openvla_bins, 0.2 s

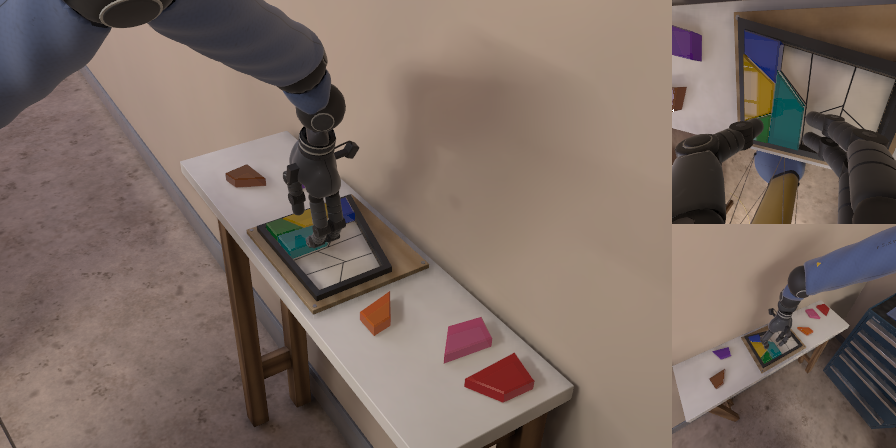R -49 -6 1312, -10 66 75, 51 68 -53, 54, tips 0 -39 176, 15 38 178, -15 38 178. Base. Camera 820, -3 -82 -58

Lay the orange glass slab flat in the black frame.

136 124 101 121 136 113 91 128 128 128 128 128 128 128 128 128 128 128 128
